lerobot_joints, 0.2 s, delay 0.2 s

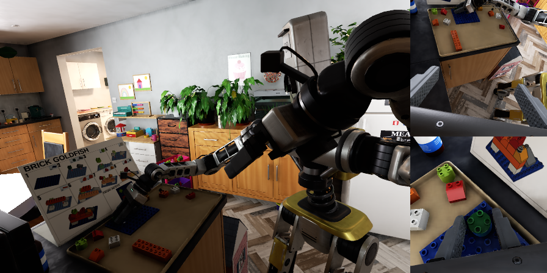R joints 36 43 -23 81 -139 53 11, 639 -379 945, 78 2 -63, 3 -100 0, 39. L joints 102 48 -60 79 -51 96 -38, 457 172 1283, 1 -74 -68, -100 -5 3, 110. Torso joints 436. Base. Camera 703 417 1413, -49 -84 -25, -85 52 -7
{"right_j1.pos": 36.3, "right_j2.pos": 43.1, "right_j3.pos": -23.0, "right_j4.pos": 81.0, "right_j5.pos": -139.0, "right_j6.pos": 53.0, "right_j7.pos": 10.5, "right_grip.pos": 36, "left_j1.pos": 101.6, "left_j2.pos": 47.8, "left_j3.pos": -60.4, "left_j4.pos": 78.6, "left_j5.pos": -51.3, "left_j6.pos": 95.8, "left_j7.pos": -37.8, "left_grip.pos": 100, "t1.pos": 436.4, "forward.pos": 0.0, "left.pos": 0.0, "turn_left.pos": 0.0}

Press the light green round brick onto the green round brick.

{"right_j1.pos": 39.2, "right_j2.pos": 42.7, "right_j3.pos": -23.4, "right_j4.pos": 80.8, "right_j5.pos": -138.8, "right_j6.pos": 55.6, "right_j7.pos": 10.5, "right_grip.pos": 36, "left_j1.pos": 101.6, "left_j2.pos": 47.8, "left_j3.pos": -60.4, "left_j4.pos": 78.6, "left_j5.pos": -51.3, "left_j6.pos": 95.8, "left_j7.pos": -37.8, "left_grip.pos": 100, "t1.pos": 436.6, "forward.pos": -0.1, "left.pos": -0.1, "turn_left.pos": 0.0}
